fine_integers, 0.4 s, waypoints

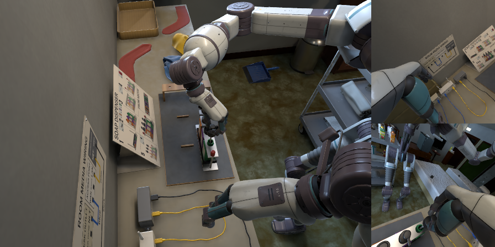R 593 7 262, -1 -1 -100, -74 67 0, 13, tips 21 39 153, 33 72 154, 9 74 154. L 566 414 513, 0 0 -100, -100 0 0, 119, tips 21 13 152, 30 -130 154, 6 -130 154. Base. Camera 686 579 1054, 1 -59 -81, -100 -2 0
59275,666,26172,12748,-28555,31,1318,2105,3943,15326,3322,7220,15449,903,7383,15443,56604,41377,51309,22209,-22202,-6,11900,2136,1350,15194,2994,-12958,15361,582,-13009,15449,0,0,0

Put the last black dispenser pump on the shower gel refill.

59246,638,20854,12743,-28561,52,43,2132,5046,15029,3226,6709,15290,867,6858,15219,56628,41371,51312,22207,-22202,-4,11900,2136,1349,15194,2994,-12958,15361,582,-13009,15449,1,2,0
